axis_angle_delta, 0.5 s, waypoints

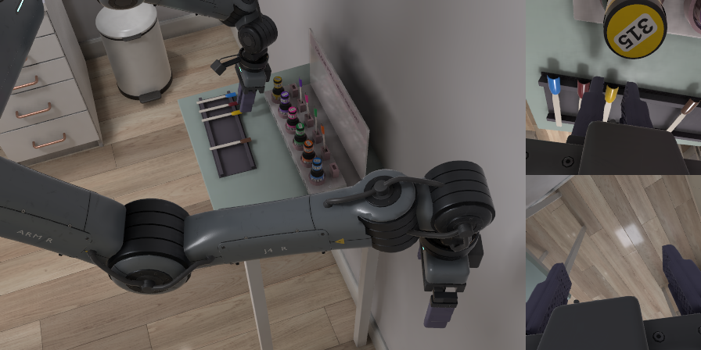R 640 -178 356, 0 0 -100, 0 -100 0, 94. L 291 477 39, -23 -8 -97, 32 -95 0, 21. Base. Camera 492 -605 1162, -10 60 -79, 100 7 -7

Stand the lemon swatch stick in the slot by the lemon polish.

right position: 0.0 0.0 0.0
left position: -0.2 -0.1 -2.1
